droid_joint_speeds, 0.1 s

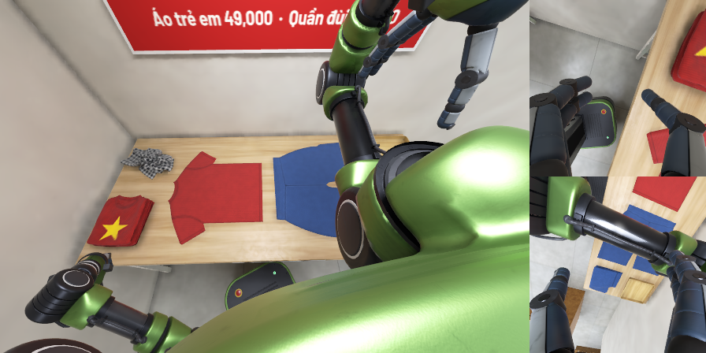R joints 28 83 124 19 115 -14, 237 -341 1502, 0 0 -100, 100 0 0, 126, tips 0 -75 146, 12 74 147, -12 74 147. L joints 36 -15 141 16 -88 129, 347 425 992, 1 35 -94, 98 -21 -7, 65, tips 0 41 146, 12 -42 147, -12 -42 147. Torso joints 668. Base. Head -26 57. Camera 96 -31 1660, 48 -23 -84, -43 -90 0

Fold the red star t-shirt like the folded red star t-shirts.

[0.00, 0.00, 0.00, 0.00, 0.00, 0.00, 0.00, 0.000, 0.000, 0.000, 0.000, 0.000, 0.000, 0.000, 0.000, 0.000, -0.41, -0.27, 0.03, 0.09, 0.19, 0.31, 0.42, 0.000, 0.000, 0.000, 0.000, 0.000, 0.000, 0.000, 0.000, 0.000, 0.000, 0.000, 0.000, 0.00, 0.00, 0.00]
